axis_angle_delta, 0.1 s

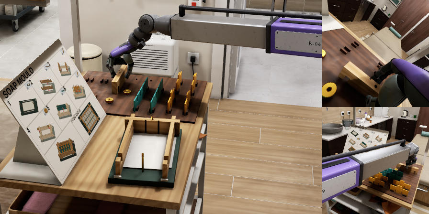R 813 -484 51, 0 0 -100, 96 -28 0, 35, tips 15 23 122, 24 72 123, 6 73 123, -9 31 78, -18 32 70. Base. Camera 880 1364 851, -11 -89 -45, -99 11 1

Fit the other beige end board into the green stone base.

position: 0.0 0.0 0.0; gripper: 2.3; thumb: 0.1 0.9 0.0; index: -0.2 -0.3 0.0; middle: -0.2 -0.3 0.1; ring: 0.0 0.0 0.0; little: 0.0 0.0 0.0
